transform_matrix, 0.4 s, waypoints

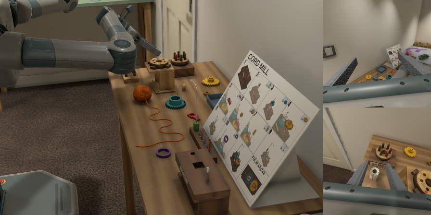R 687 84 106, 77 7 -64, 10 -99 1, 56. L 500 162 468, 68 -73 -7, -72 -68 12, 128. Base. Camera 345 -1625 727, 18 87 -46, 98 -22 -2
right matrix: 0.635 0.101 0.766 0.687 0.069 -0.995 0.073 0.084 0.769 0.006 -0.639 0.106; gripper: 0.056
left matrix: 0.139 -0.721 0.679 0.500 0.033 -0.682 -0.731 0.162 0.990 0.124 -0.071 0.468; gripper: 0.128
base: 0.000 0.000 0.000

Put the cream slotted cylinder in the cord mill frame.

right matrix: 0.641 0.107 0.760 0.687 0.068 -0.994 0.082 0.085 0.764 -0.001 -0.645 0.099
left matrix: 0.138 -0.722 0.678 0.501 0.032 -0.681 -0.731 0.161 0.990 0.123 -0.071 0.468
